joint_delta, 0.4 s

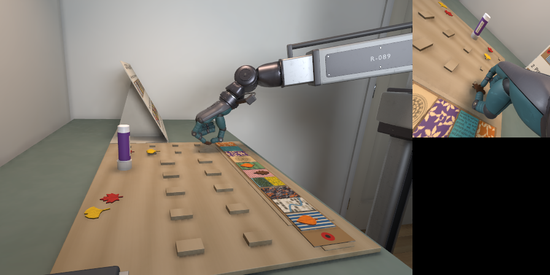R joints 33 78 60 21 -45 -34, 608 -287 891, 1 1 -100, 99 -16 1, 0, tips 18 32 105, 19 62 105, 7 32 73, -8 29 66, -17 31 59. Torso joints 706. Base. Camera 880 365 1100, -37 -89 -26, -93 36 5

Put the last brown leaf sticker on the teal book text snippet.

R472494472325547788500t500502498i501495497m500500500r500500498l501500501 B500500500
